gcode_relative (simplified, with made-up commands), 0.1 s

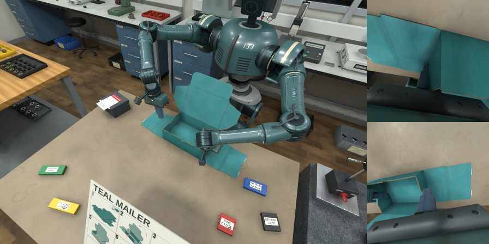R 495 -106 116, -4 22 -97, 18 -96 -23, 0. L 398 146 27, -55 -10 -83, 18 -98 0, 2. Base. Camera 857 372 719, -50 -46 -74, -70 72 3

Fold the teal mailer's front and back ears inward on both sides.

T1 G91 G1 X-1.4 Y-23.6 Z-0.7 A0.4 B0.1 C-0.1 S0.3
T2 G91 G1 X0.0 Y0.0 Z0.0 A0.0 B0.0 C0.0 S0.3
